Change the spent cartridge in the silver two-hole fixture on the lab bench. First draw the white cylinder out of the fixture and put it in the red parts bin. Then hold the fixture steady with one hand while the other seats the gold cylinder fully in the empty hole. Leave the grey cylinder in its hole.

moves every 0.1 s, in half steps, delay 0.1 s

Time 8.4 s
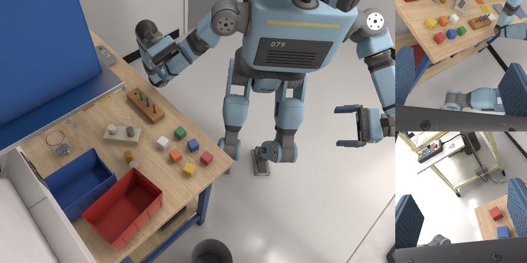C557 R491666416562525425422530445094e463747490 L612673369405529515505466594094e714724411

hold
R500496500 L500496500
R500484500e500484500 L500484500e500484500
R500468500e502468501 L500468500e500466500
R500454500e498456499 L502454501e500456500
R502446501e491450495 L502448501e498452496
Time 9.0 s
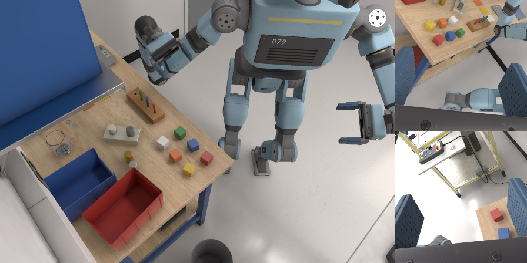C557 R491661416562525425422530445094e462743490 L612668369405529515505466594094e714721411

R500454500e494454498 L500454500e500456497
R498462499e502462501 L498462499e500460500
R500460500e500460500 L500460500e500460500
R502458501e500460500 L500458500e500460500
R500462500e502462501 L500462500e500460500
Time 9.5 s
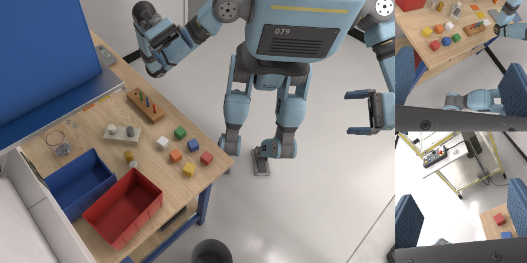C557 R491648416562525425422530445094e461730489 L612655369405529515505466594094e714708410

R500464500e504464501 L500464500e502462501
R500472500e511470506 L500472500e501468506
R500486500e511484506 L500486500e501482506
hold
hold
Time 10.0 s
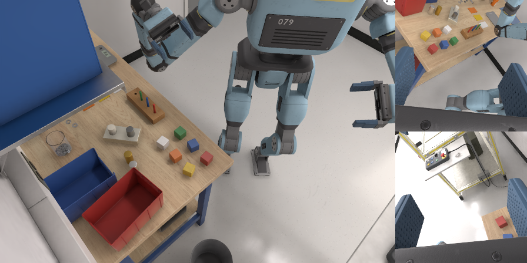C557 R491641416562525425422530445094e463722490 L612648369405529515505466594094e714699411

hold
hold
R484520500504506501500
R466544498509514505495
R448568497513522506500
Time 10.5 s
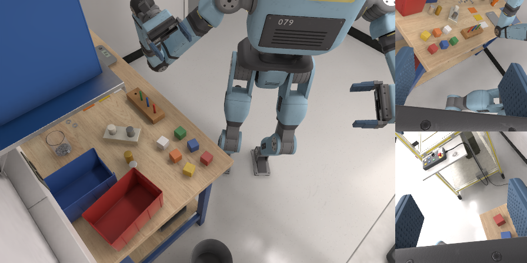C557 R488644416559527424420530449094e464723491 L612648369405529515505466594094e714699411

R439584496516528505492
R434590495518530507500
R431590496518530510497
R433592497518530510500
R433592497518532507496
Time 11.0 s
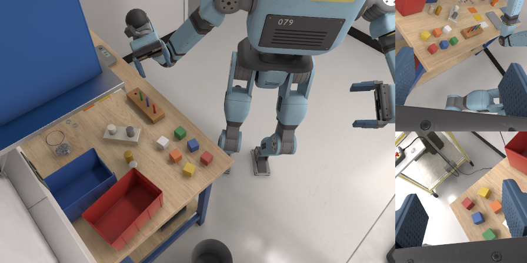C557 R471668415535543417408530477083e472730506 L612648369405529515505466594094e714699411

R431592496518532507500e531516538
R432592498519530508497e527512533
R432590498519530508500
R432590498518530510497
R432590498516530508500
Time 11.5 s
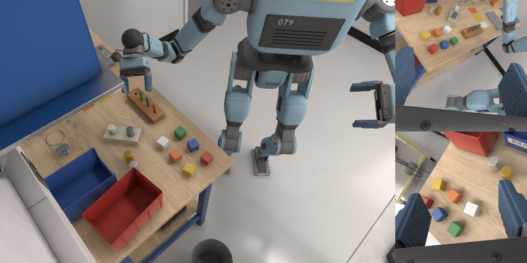C557 R450696414504560420404524512073e481734519 L612648369405529515505466594094e714699411

R432592498518532507497
R432590498519532508500
R433590500518530510496e514508499
R433590500516530508500
R433588500516532508497
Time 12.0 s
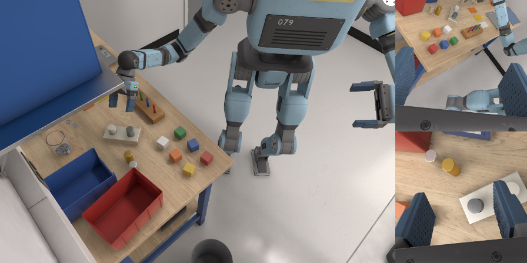C557 R433719414481571432409513540066e484735522 L612648369405529515505466594094e714699411

R436586499516530508500
R440580500515528507500
R454560499513522506500
R470538499509514505500
R484516497503508503500
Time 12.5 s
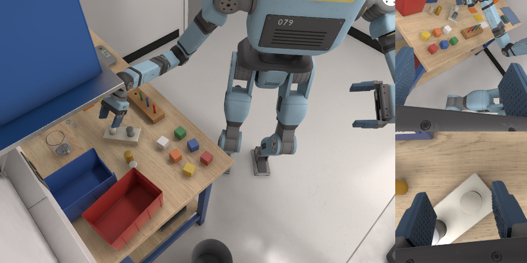C557 R417740414462578450421501562063e486737518 L612648369405529515505466594094e714699411

hold
hold
hold
R498522499
R494542498
R496550499
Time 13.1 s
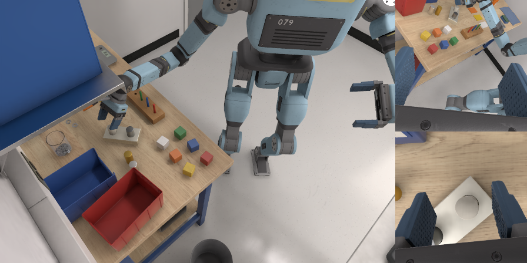C557 R416743414460578451423500563063e486737517 L612648369405529515505466594094e714699411

R497548500e517510498
R500542500e518508497
R500532500e511504499
R500518500
hold
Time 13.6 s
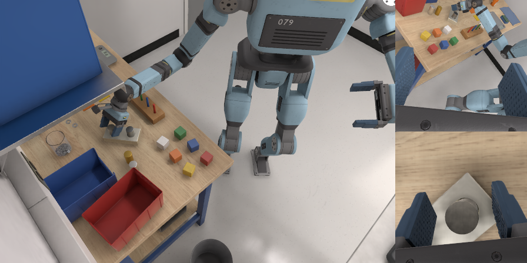C557 R415755414460578451423500563063e490739517 L612648369405529515505466594094e714699411

hold
R500500500500500500460
R500500500500500500460
R500500500500500500460
R500500500500500500460
R500500500500500500468
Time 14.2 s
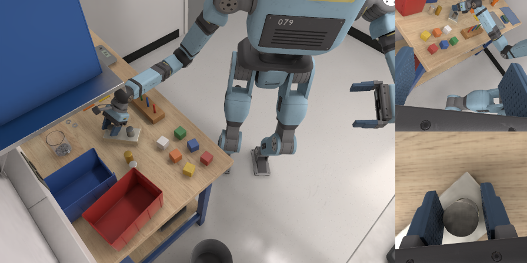C557 R415756414460578451423500563032e490739517 L612648369405529515505466594094e714699411

hold
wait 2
R500478500
R501454498
R504438485
R509432466
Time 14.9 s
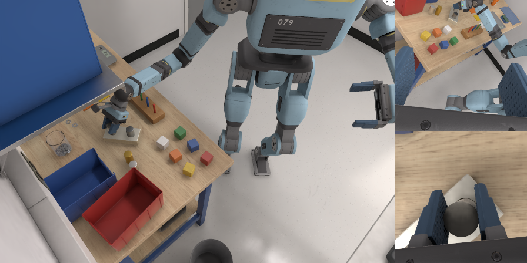C557 R415749413460578451423500563031e488738515 L612648369405529515505466594094e714699411

R517438439
R523450418e445476450
R526458405e417454463
R527464403e407438462
R529466405e414436453
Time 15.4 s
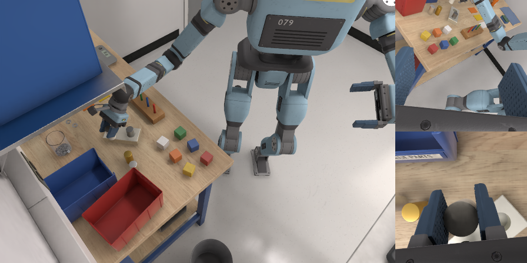C557 R421735393459578452423499564031e470729503 L612648369405529515505466594094e714699411

R530466403e428440439
R530466400e436438430
R529466402e448440421
R527466403e463446416
R530466403e475450410
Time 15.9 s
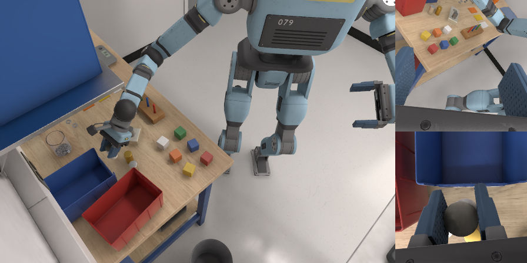C557 R429725366459578452423499564031e455713483 L612648369405529515504466594094e714699411

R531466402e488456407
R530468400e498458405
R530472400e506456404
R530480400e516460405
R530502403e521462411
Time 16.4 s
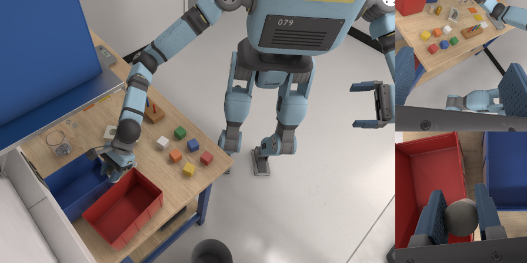C557 R436718342459578452423499564031e454703462 L612648369405529515504466594094e714699411

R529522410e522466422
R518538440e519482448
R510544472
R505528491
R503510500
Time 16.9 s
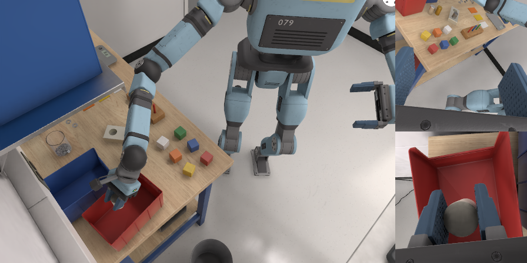C557 R441724323460578452423500564031e459697445 L612648369405529515505466594094e714699411

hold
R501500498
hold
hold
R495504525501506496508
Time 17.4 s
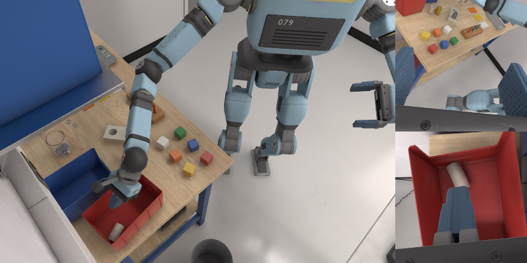C557 R442725323460578451423500563000e460697445 L612648369405529515505466594094e714699411

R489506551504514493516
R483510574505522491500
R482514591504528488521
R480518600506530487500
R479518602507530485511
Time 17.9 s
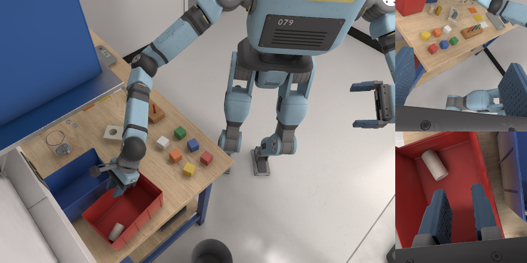C557 R439727338459582460434503575026e454698456 L612648369405529515505466594094e714699411

R479516602507530485500
R480516603507530485510
R480516603507532485500
R480516603507532485511e473484574
R480516603507530485500e475478575
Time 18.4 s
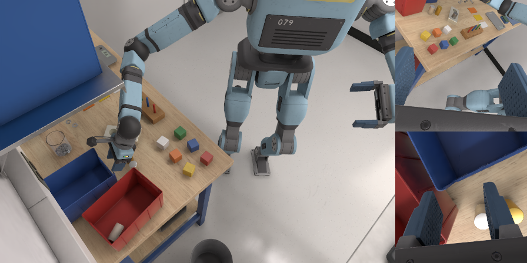C557 R433732366461589476459506591047e444695477 L612648369405529515505466594094e714699411

R480516603505530484511e475470575
R480516603507532485500
R482516601508532484511
R483516600508530484500
R484518595507530485508e493472569
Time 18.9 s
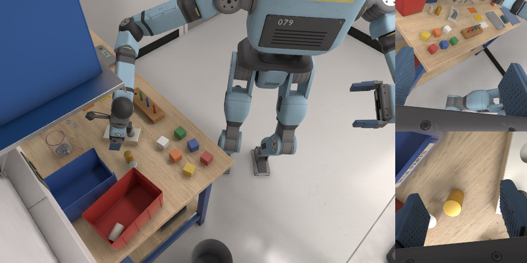C557 R428736394470595492488505599080e437687498 L612648369405529515505466594094e714700411

R486524584506528487500e503496559
R488532568506524489500
R492540545504514493500
R494540526
R497526513
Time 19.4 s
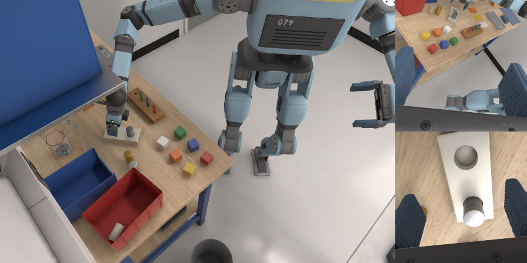C557 R424743414479598501510501599088e438685513 L612648369405529515505466594094e714700411

hold
R500500500
hold
R503504500
R511522499
R518542497
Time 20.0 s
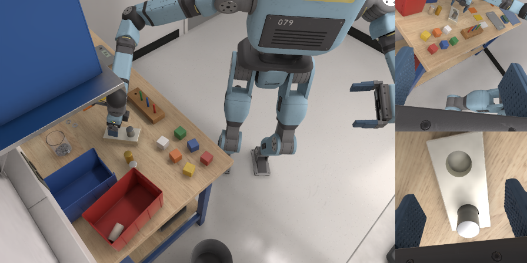C557 R424748416480598502510500599088e439687514 L612648369405529515505466594094e714699411

R515550497
R508550499
R503544500
R500538500
R500522500
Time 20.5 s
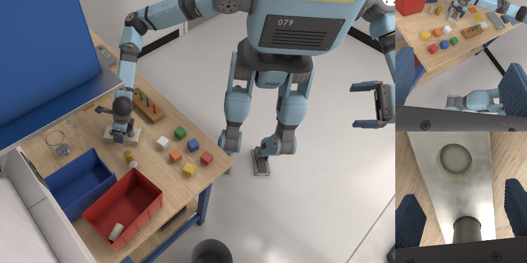C557 R427760416480598502510500599088e441693512 L612648369405529515505466594094e714699411

R500506500
hold
R500500500502500501460
R500500500502500501460
R500500500500500500460
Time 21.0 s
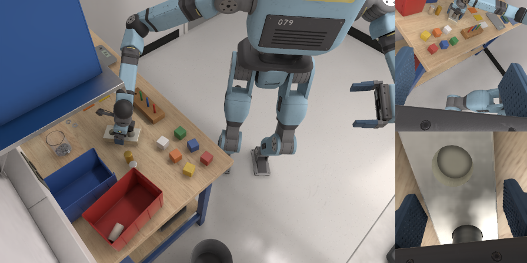C557 R427762416479598502510500599074e442694512 L612648369405529515505466594094e714699411

R500500500500500500490
R500500500500500500490
R500500500500500500490
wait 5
R503474500
R506446499
R522424495
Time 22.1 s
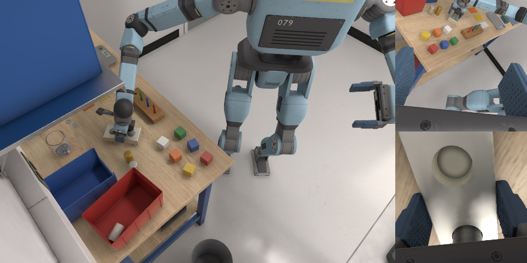C557 R427760416479598503510499599070e441693512 L611648369405529515504466594094e714700411

R543416494498498499500
R545434493498490499500
R536462494500480500500
R532480495500472500500
R531482494498466499500
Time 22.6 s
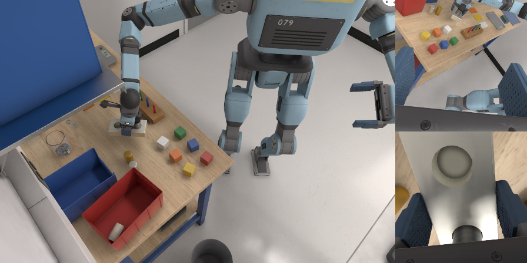C557 R437746415479598500500500600070e438686513 L612648369405529515505466594094e714699411

R535480495500464500500
R538480495500464500500
R539484496500464500500
R542488496498462499500
R545488495500464497500
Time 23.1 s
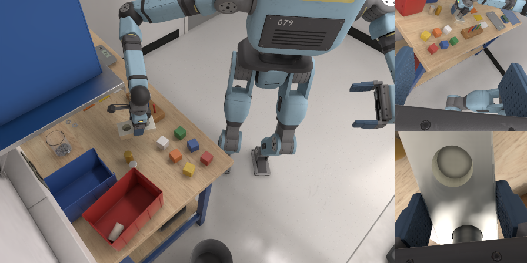C557 R446744413480598493465500594070e436682513 L612648369405529515505466594094e714699411

R548488495501464498500
R551488495500464500500
R551490495500464500500
R552490493500464500500
R553490495500464500500
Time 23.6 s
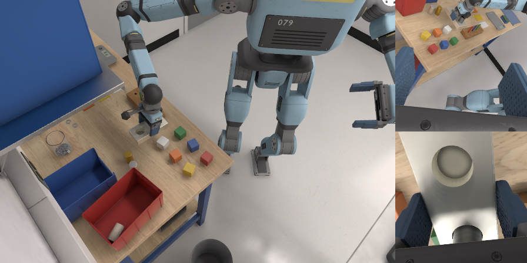C557 R460743412484598486434500575070e435678511 L612648369405529515505466594094e714699411

R553490495501464498500
R553490495501464498500
R553492495500464500500
R554492497498464499500
R552492496500464497500
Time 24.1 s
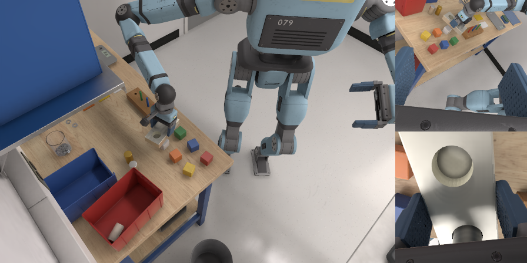C557 R474743410489598482412499548070e435679507 L612648369405529515505466594094e714699411

R553490495501462498500
R553490495500464500500
R552490496500464500500
R554492497500464500500
R552492496500464500500
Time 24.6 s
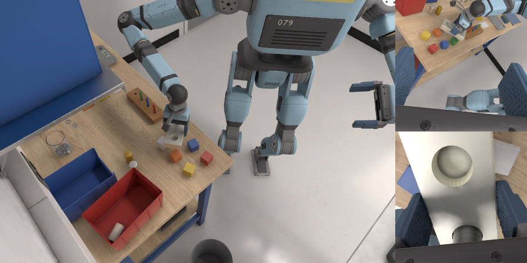C557 R489742408497598479401500514070e437684503 L612648369405529515505466594094e714699411

R555492496501464498500
R553490495501464498500
R552490496500464500500
R552490496500464500500
R554492497500464500500
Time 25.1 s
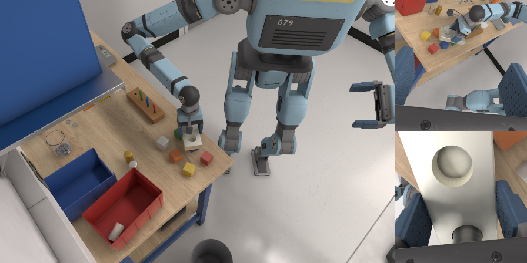C557 R503742407505598480402500478070e440692497 L612648369405529515505466594094e714699411

R554492497500464500500
R551492498500464500500
R548494498500464500500
R542496499500464500500
R538498498500464500500
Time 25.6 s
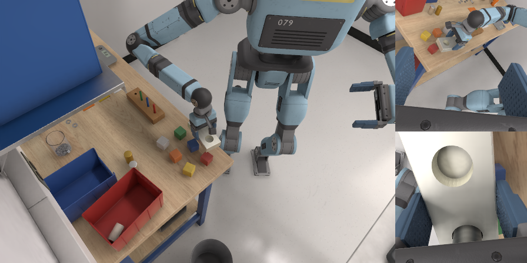C557 R518742406512598483418500442070e445701488 L612648369405529515505466594094e714699411

R535502498500468500500
R534506499503476500500
R528518500502488501500
R521528499500496500500
R512516502
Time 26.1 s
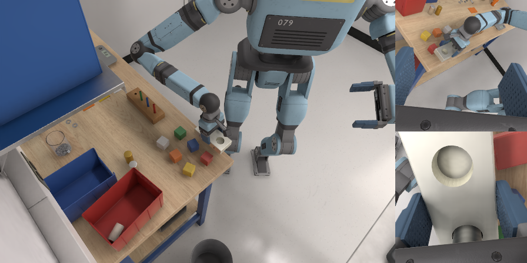C557 R526747405515598486430500428070e449705484 L612648369405529515505466594094e714699411

R503498503
hold
hold
hold
R500516500
R500538503500500503500
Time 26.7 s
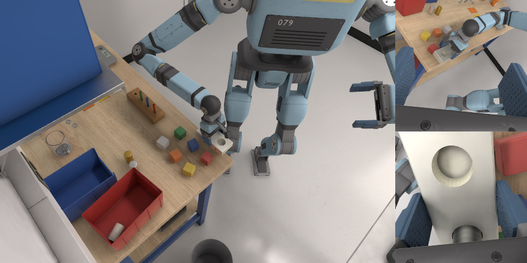C557 R527751405516598486431500428070e450707484 L612648369405529515505466594094e714699411

R500542503
R500534503
R500528503
R502526501500500500510
R500514500500500500507
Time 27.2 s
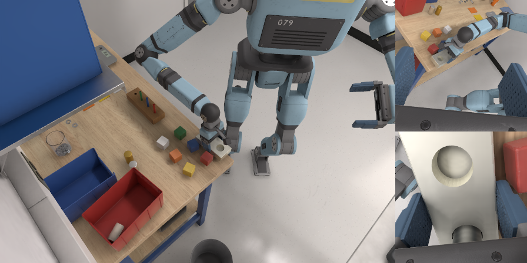C557 R527762405515598486430500428070e452710485 L612648369405529515505466594094e714699411

hold
hold
hold
hold
hold
hold
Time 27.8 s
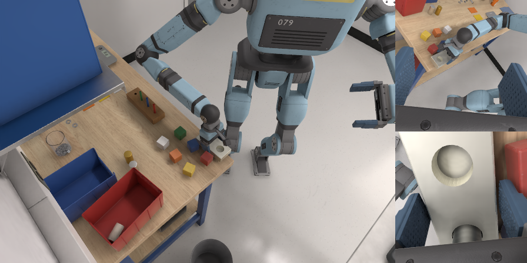C557 R527762405515598486431500428077e453711486 L612648369405529515505466594094e714700411

hold
R500472500 L486518504497504500500
R497444500 L470540512496508499500
R480434496498502499500 L455560517494514498500
R459436493497504497500 L444574521491516498496
R435454485489510494500e459446534 L438582522488518498500
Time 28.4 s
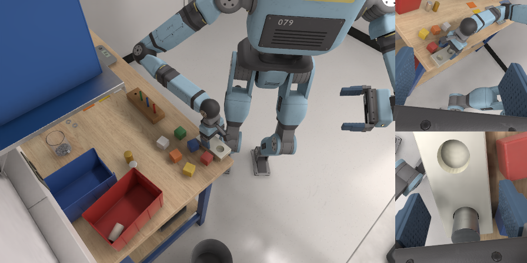C557 R525753405515598485430500429077e450707485 L606656371407530520510469595094e711703412

R414476479480518489500 L437584521490518497495
R402490477479520488500 L437584523490518497500
R398494476480518489500 L437584523490518497500
R400496477482516488500 L439582520490518500500
R398496476480516489497 L441584522491516498497
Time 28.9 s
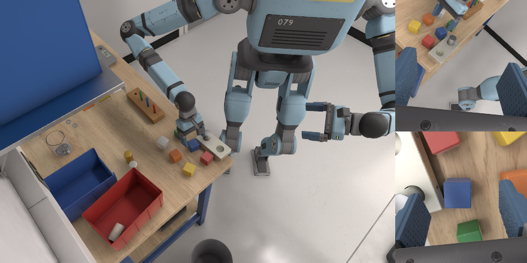C557 R502745399520593468420496440077e438688497 L588679378412535533526478594089e700711415

R398496476480518489500 L440584523490516497500e453524510
R398496476480518489494 L438582522488518498500e448522509
R397496478480518489500 L438584522490518497500e450516508
R397496478480518489496 L439584520490518497497
R400496477480518489500 L441582522490518497500
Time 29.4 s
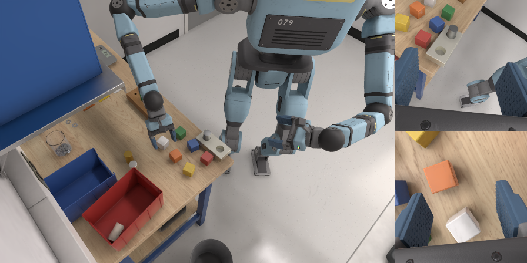C557 R474744393523582448411496455071e431666503 L571703384419540544542487590086e686718417

R400496477482516490497 L441584522490516497500
R400494477482516490500 L439584520490516497500
R406496480482516490500 L438584522490518497497
R427498485486514491500 L438584522488518498500
R451498491491510495500 L441582522488516498500
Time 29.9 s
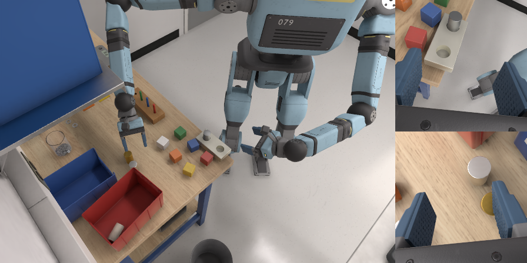C557 R444743386521568430404499471064e430661505 L553729390430547554558494581080e667719419

R475498495 L444578521490516497500
L446574518491516498500
L459558513493512499500
R500500500 L475536508494506498497
L489516504497502497497
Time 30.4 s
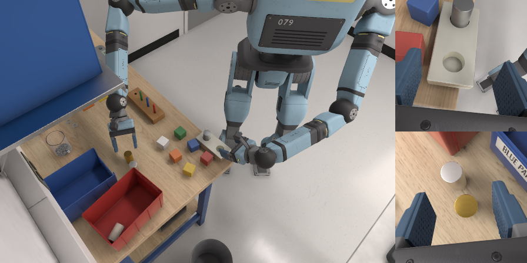C557 R439743385519566427403500474064e431664506 L539747395438552559569500572080e653718421

L497504500498500499497
L501500498500500500497
hold
L500500500
hold
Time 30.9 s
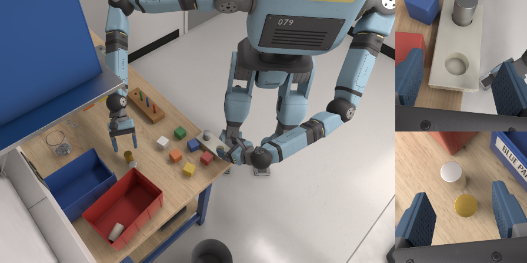C557 R439743385519566427403500474064e431664506 L538749395439553559570500572077e651717421

hold
R502518491 L503520497
R505538481498500499500 L504540495
R504548480 L501546496e487510515
R502550488 L498542499
R503544497 L499538502
